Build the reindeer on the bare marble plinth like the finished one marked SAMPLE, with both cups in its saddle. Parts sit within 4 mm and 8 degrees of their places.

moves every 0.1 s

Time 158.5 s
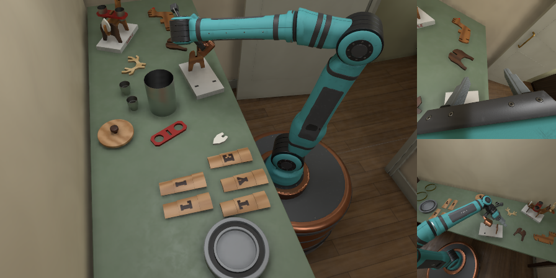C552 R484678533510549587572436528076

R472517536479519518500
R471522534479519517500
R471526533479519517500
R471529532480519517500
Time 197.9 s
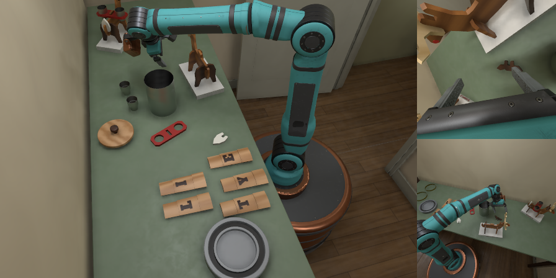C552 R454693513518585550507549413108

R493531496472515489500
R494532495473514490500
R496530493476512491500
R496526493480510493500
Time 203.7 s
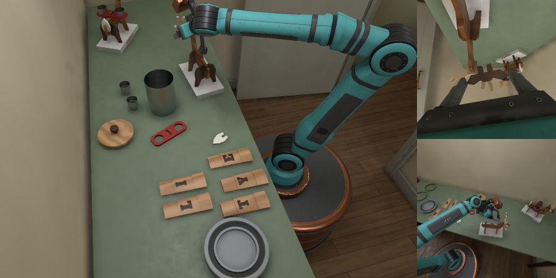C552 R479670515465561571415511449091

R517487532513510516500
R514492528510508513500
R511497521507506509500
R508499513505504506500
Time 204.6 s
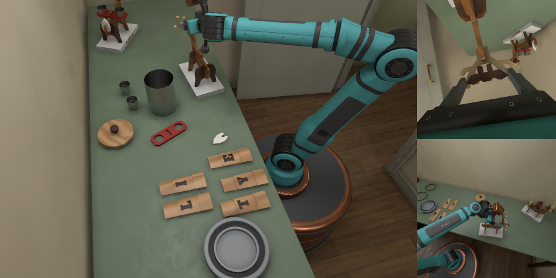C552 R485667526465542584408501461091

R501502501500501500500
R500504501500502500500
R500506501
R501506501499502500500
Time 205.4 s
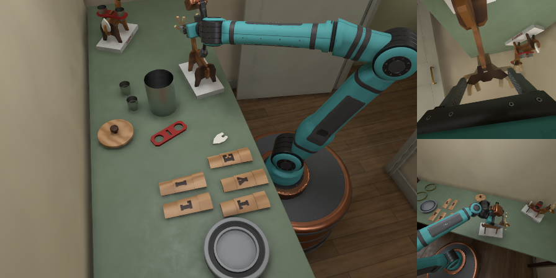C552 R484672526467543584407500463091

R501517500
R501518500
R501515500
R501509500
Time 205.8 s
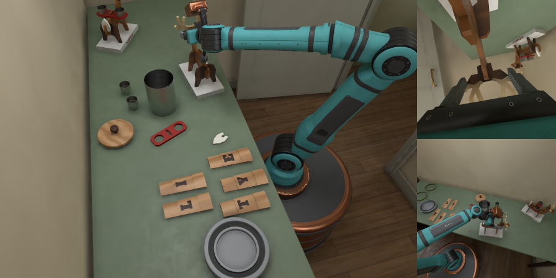C552 R484678526467542584407500463091

hold
R501501500
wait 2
R501500500500500500511
hold
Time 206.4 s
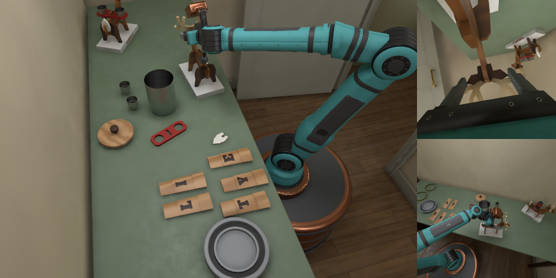C552 R484679526467542584407500463091

hold
hold
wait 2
R503496495
R506494488500499499500
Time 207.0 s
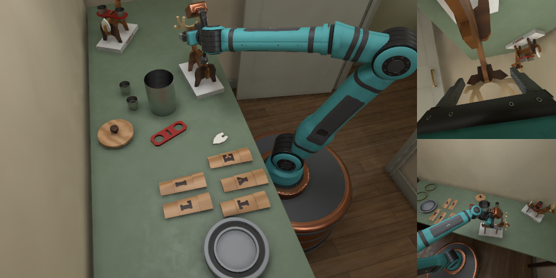C552 R485679525467542584407501463102

R508494475500497497500
R510498463499493493500
R510507451497489487500
R510514445496486482489
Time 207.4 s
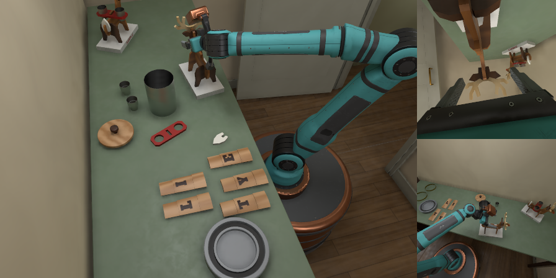C552 R488679512464547581411509455101

R510519443495484478500
R510521445495482476488
R511521448494481475500
R511520450494481474489
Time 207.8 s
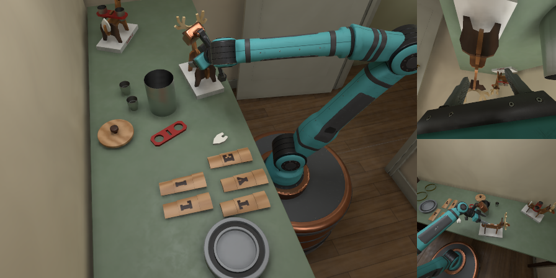C552 R491687493464562570428530437070

R511518452494481474500
R511517453494480474488
R512517455493479475500
R512516456492478475500
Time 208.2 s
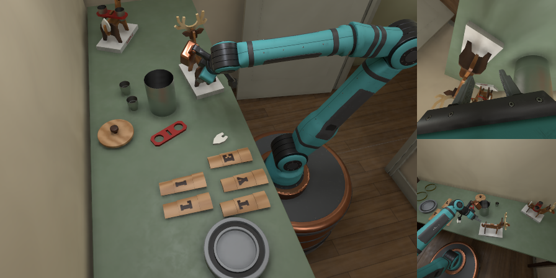C552 R495693476470576557458543420056

R513515457492478475500
R513515457492477475500
R513515457492477476500
R513515457491476476500
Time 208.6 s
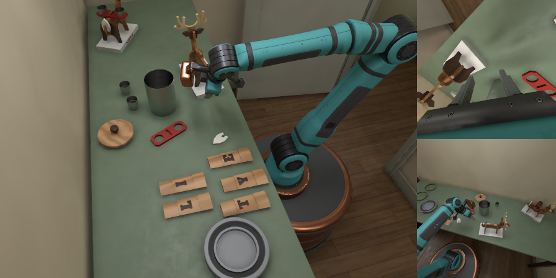C552 R499698461481588543494543410056

R514515457491476477500
R515514457490475477500
R515514457490475478500
R515515456490475478500
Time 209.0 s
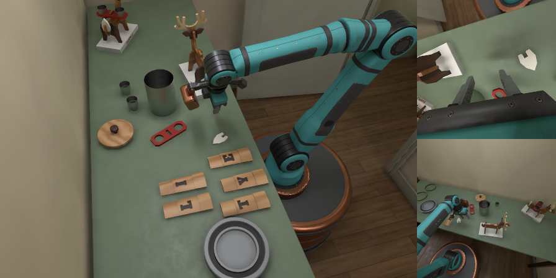C552 R504703446495596529532529410056

R515516456490475478500
R516517457490475479500
R514516461491478481500
R512514467493482484500
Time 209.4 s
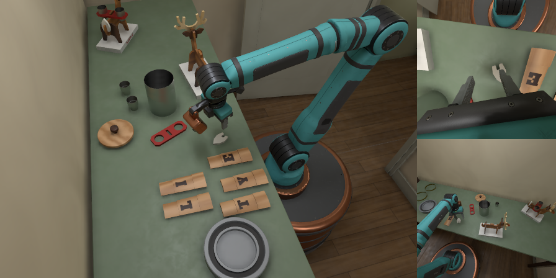C552 R509709431512597520562509422056

R508511476495488489500
R505508485497493493500
R503504492498496496500
hold
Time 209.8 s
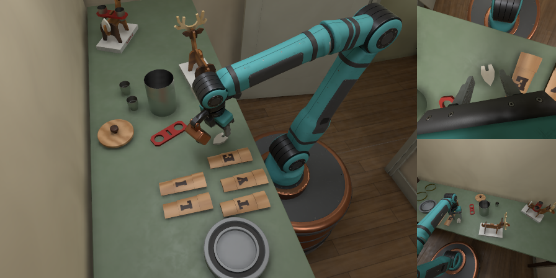C552 R511712426518597518569500428056

hold
hold
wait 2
R502508501500501500500
R503518502500502500500
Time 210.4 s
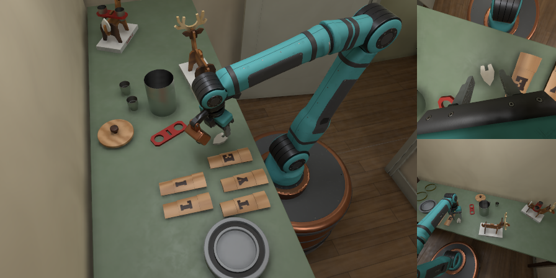C552 R511713426519597518569500428056

R503524503
R503524502500502500500
R502520501
R502517501
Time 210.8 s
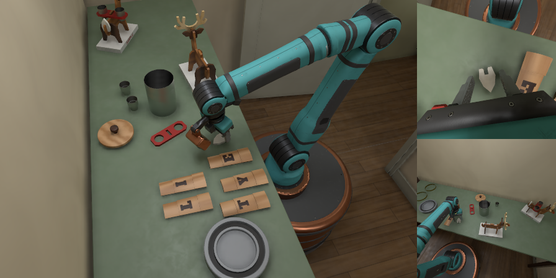C552 R511721426519597517568500426056

R501511500
R501507500
R501503500
hold
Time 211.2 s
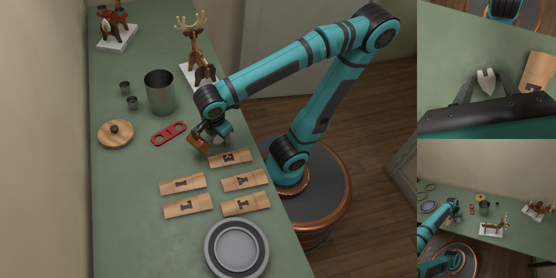C552 R511725426519597517567500426056

hold
R501499500500500500460
R501499500500500500460
R501499500500500500460
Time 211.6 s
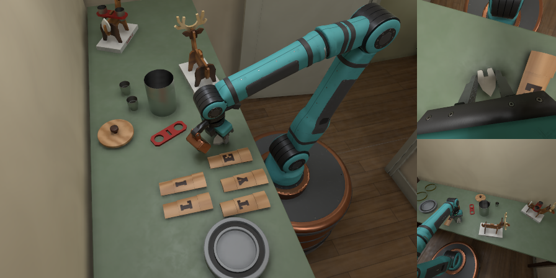C552 R512725426519597517567500426039

R501499501500500501490
R501497501500500501490
R501494501500500500490
R501487500
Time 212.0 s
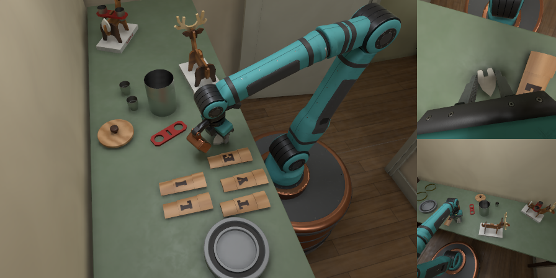C552 R512724427519597517567500426039

R500480500
R501473500
R501470500
R501474500
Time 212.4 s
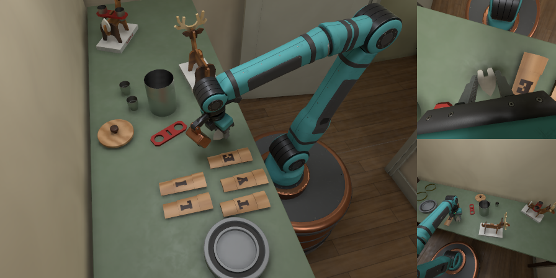C552 R511718427519597517568500426039

R501484500
hold
hold
hold
R500495501500501502500
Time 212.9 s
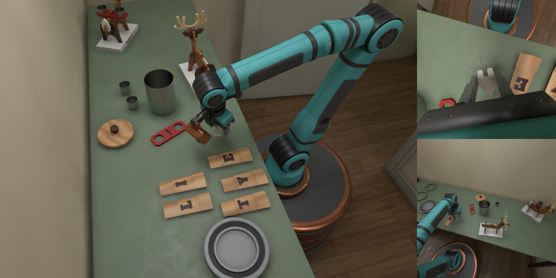C552 R512713426519597517567500426039

R500489503501503504500
R498483509502507509500
R497480517503511514500
R494479526504516519500
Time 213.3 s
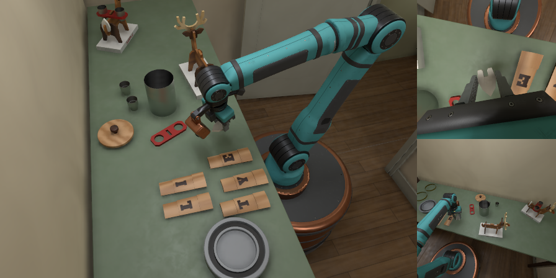C552 R511709428514597518563505423039

R493481531505519523500
R491484533506521526500
R492486533507522527500
R492487533507522527500
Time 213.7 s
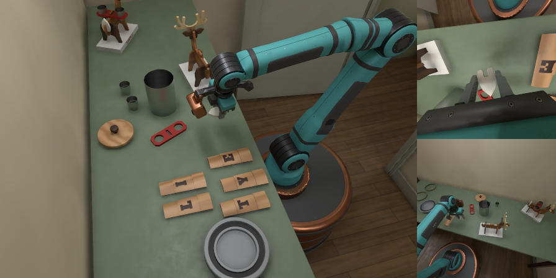C552 R508703439492597523540524411039

R492488532507522527500
R492489531506521526500
R493489529506521526500
R493490529506520525500
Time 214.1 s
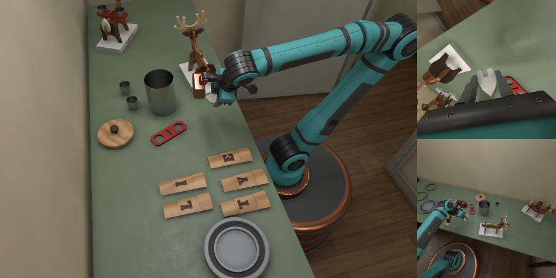C552 R505698451468587537500539408039

R494490528506520525500
R494491528506520524500
R494490528506520524500
R494490528506520524500
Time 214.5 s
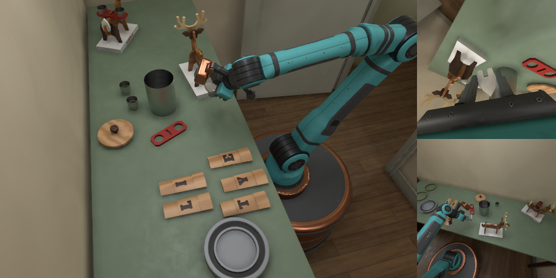C552 R503695461455573552466540415039

R495490528506520524500
R495490528506520524500
R496491529506520523500
R496490530506520523500
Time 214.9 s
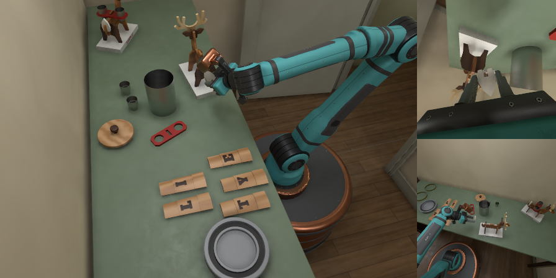C552 R501692471452555568436531430039

R496491532506520523500
R496490533506520523500
R496491534506519522500
R496492532505517520500
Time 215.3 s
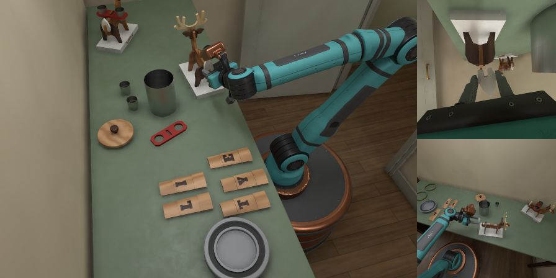C552 R500688483457537582415514449039

R496495528504514516500
R498497521503510512500
R499500514502506507500
R500501507
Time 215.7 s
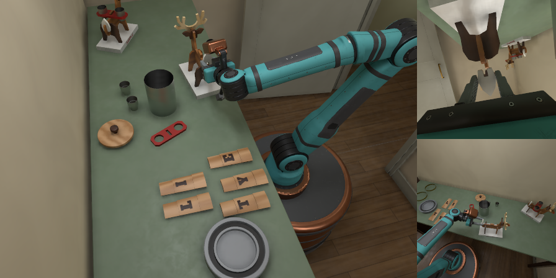C552 R499687491463527589408502461039

R500500503501501501500
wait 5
R500500500
hold
hold
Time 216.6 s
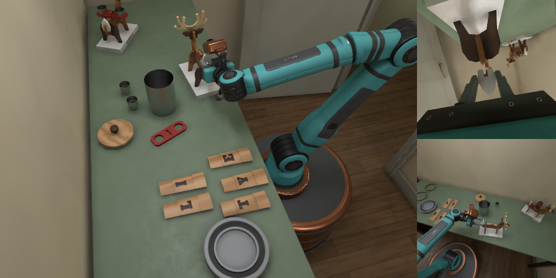C552 R499688492464525590407500463039

R500502500
R500505500
R500507500
R500506500
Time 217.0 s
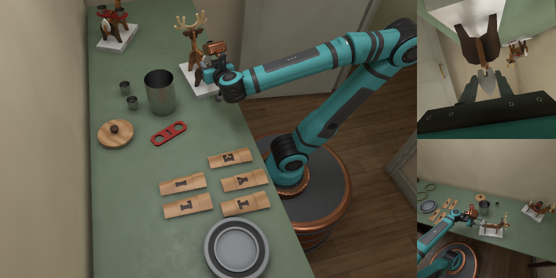C552 R498690492464525590407501463039

R500506500
R500506500
R500511500
R500515500
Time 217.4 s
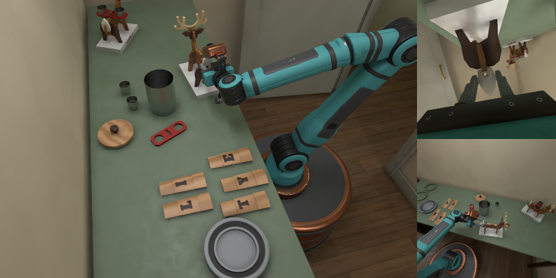C552 R498693492464525590407500463039

R501518500
R501518500499501500500
R501514500
R500510500
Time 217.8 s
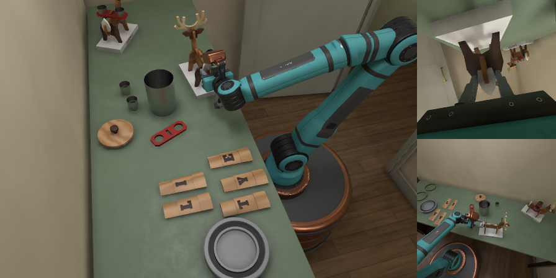C552 R498698492465526590407500463039

R500504500500500500500
R501501500
hold
hold
hold
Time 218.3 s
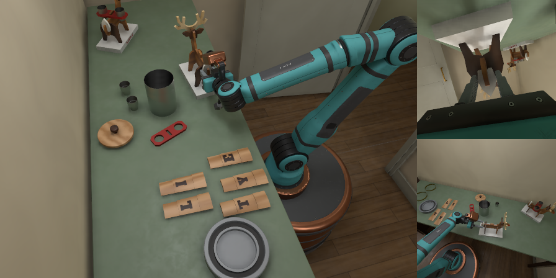C552 R498699492464526590407500463039

R500501501500500500511
hold
hold
R501499500
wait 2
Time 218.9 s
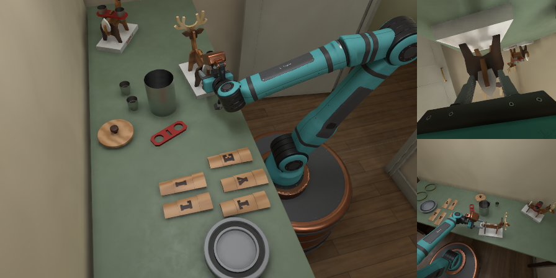C552 R498700492464526590407500463050

R503497495
R505496489500499499500
R505494479499496497500
R503492471498491494500
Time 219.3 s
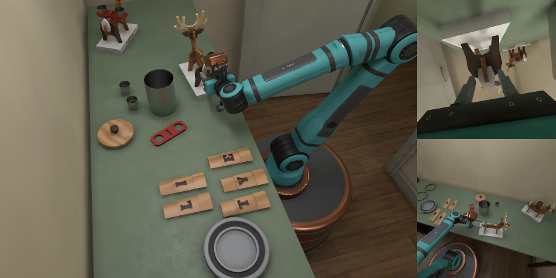C552 R499698487463527589408502461050

R494492466497484490500
R485493464496478486504
R477495467496474484500
R474497470495473484507
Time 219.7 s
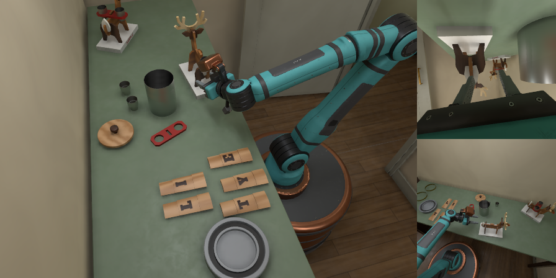C552 R494696475447538576422514439060

R475500473495473484500
R477501474495474485504
R480502475496475486500
R483502476496477487505
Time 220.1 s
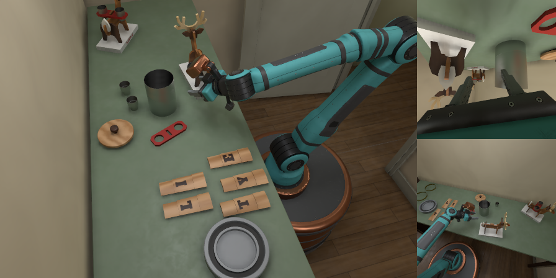C552 R487697467436551558445522420063

R486503477496478487500
R488505477496479487500
R490506477496479488500
R492507478497480488500
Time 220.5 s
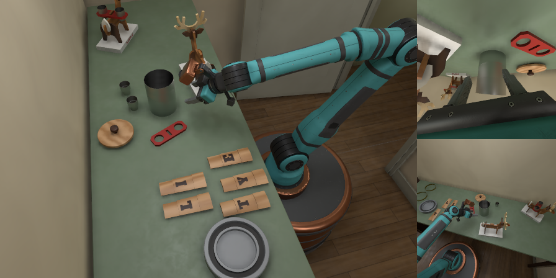C552 R482699458433565536474525407068

R494507478497480488500
R495508479497481488500
R494509478496481488500
R493509479496481488500
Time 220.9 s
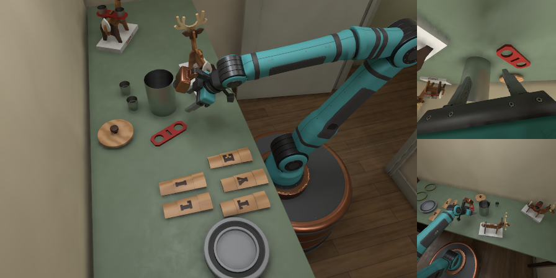C552 R480702450438576518500523403068

R492509479496480488500
R491510479496479488500
R488511479496478487500
R486512479496477486500
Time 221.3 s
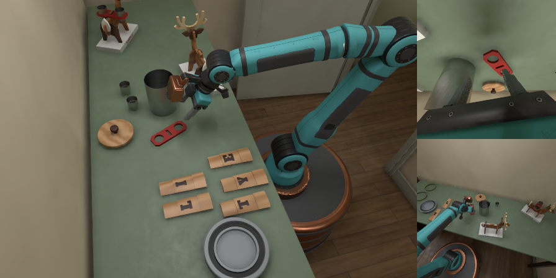C552 R476706443448585499528517405068

R482513481496477485500
R479512482496477486500
R478511484496479487500
R479509487497482489500
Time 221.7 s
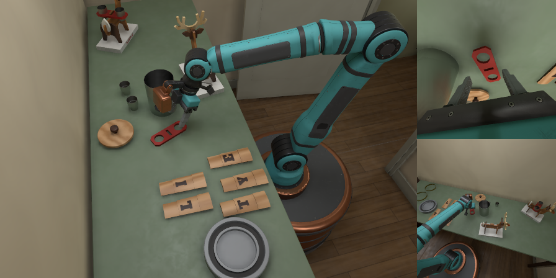C552 R468711437465592484554505416068

R483506491498487492500
R489504495498492495500
R495501497499496497500
R499500499
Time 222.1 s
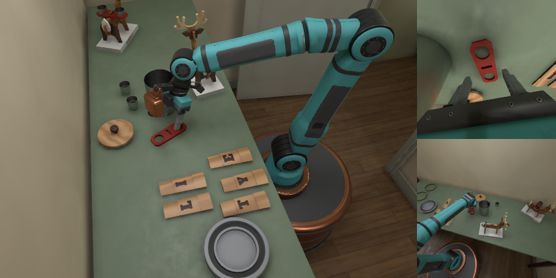C552 R464712435473594479563500422068

hold
hold
hold
R499508499
R498517498
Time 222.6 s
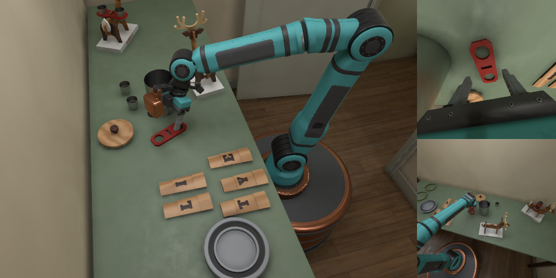C552 R464713434474594479563500422068

R498524497
R499524498
R500520499
R501516499
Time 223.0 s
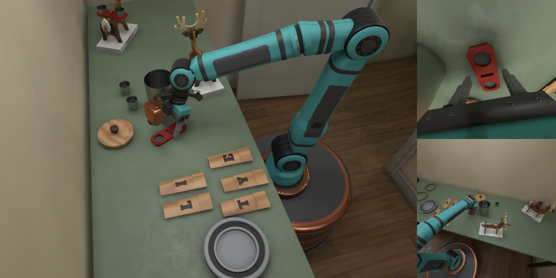C552 R463722434474594479563500422068

R501511500
R501506500
R500503500
R501501500
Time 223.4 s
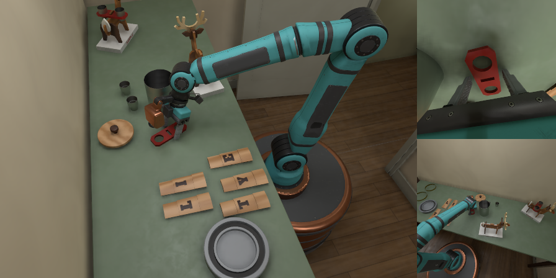C552 R463725434474594479563500422068

hold
hold
R501499500500500501460
R501499500500500501460
R501499500500500500460
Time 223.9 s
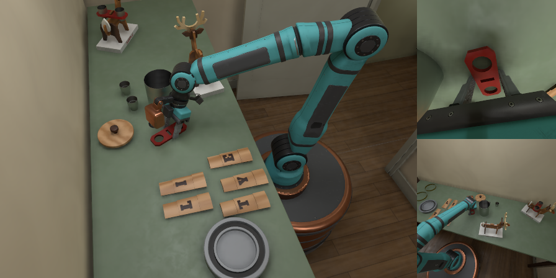C552 R463725434473594479563500422051

R501499500500500500490
R501497500500500500490
R501493500500500500490
R501487500
